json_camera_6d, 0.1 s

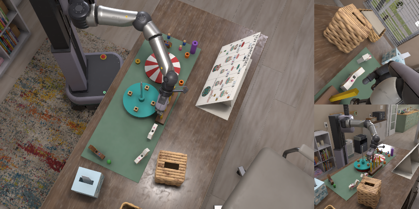R 26 29 1603, -4 35 94, -42 85 -34, 21, tips 12 16 104, 13 61 106, 6 37 62, -8 33 55. Base. Camera 1671, 4 -35 -93
{"arm": {"position": [0.026, 0.029, 1.603], "rotation": [0.909, 0.402, -0.115, -0.416, 0.845, -0.335], "gripper": 0.021, "thumb": [0.012, 0.016, 0.104], "index": [0.013, 0.061, 0.106], "middle": [0.006, 0.037, 0.062], "ring": [-0.008, 0.033, 0.055]}, "base": [0.000, 0.000, 0.000]}

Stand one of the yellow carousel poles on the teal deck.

{"arm": {"position": [0.026, 0.035, 1.617], "rotation": [0.909, 0.402, -0.114, -0.416, 0.846, -0.335], "gripper": 0.015, "thumb": [0.012, 0.020, 0.104], "index": [0.013, 0.055, 0.106], "middle": [0.006, 0.036, 0.062], "ring": [-0.008, 0.034, 0.055]}, "base": [0.000, 0.000, 0.000]}
